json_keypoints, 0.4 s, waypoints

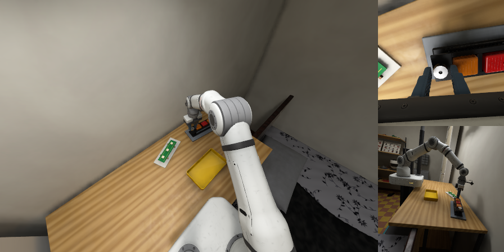R 385 574 963, -1 -1 -100, 96 -27 0, 33. Base. Head 45 50. Camera -22 205 1633, 46 45 -77, 71 -71 0
{"arm": {"points": [385.9, 575.5, 1083.2, 360.0, 581.4, 963.3, 410.5, 567.1, 963.2]}, "base": [0.0, 0.0, 0.000], "head": [0.783, 0.871]}

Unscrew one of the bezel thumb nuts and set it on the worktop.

{"arm": {"points": [385.1, 575.5, 1083.4, 366.4, 565.7, 963.5, 403.7, 583.2, 963.3]}, "head": [0.773, 0.868]}
